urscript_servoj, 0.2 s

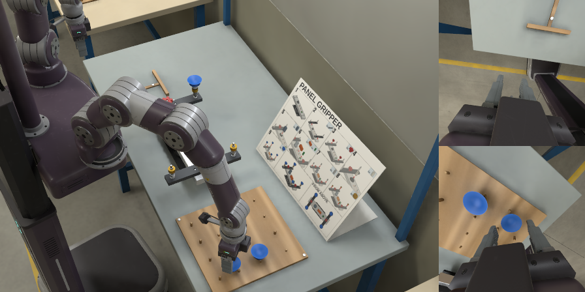R joints 64 41 39 79 2 22 -10, 234 -544 64, 1 1 -100, -83 -56 -1, 64. L joints 48 9 44 107 0 20 -59, 261 408 167, 0 0 -100, -21 -98 0, 37. Torso joints 818. Base. Camera -271 -1192 1448, 39 54 -74, 82 -58 0
servoj([1.1216, 0.7070, 0.6769, 1.3840, 0.0309, 0.3807, -0.1725]) # right
rq_move(81) # right
servoj([0.8294, 0.1594, 0.7762, 1.8639, -0.0051, 0.3415, -1.0379]) # left
rq_move(155) # left
set_torso([0.818])
set_base([0.000, 0.000, 0.0000])

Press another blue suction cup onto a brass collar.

servoj([1.1191, 0.7260, 0.6779, 1.3718, 0.0301, 0.3723, -0.1689]) # right
set_base([0.000, 0.000, 0.0001])
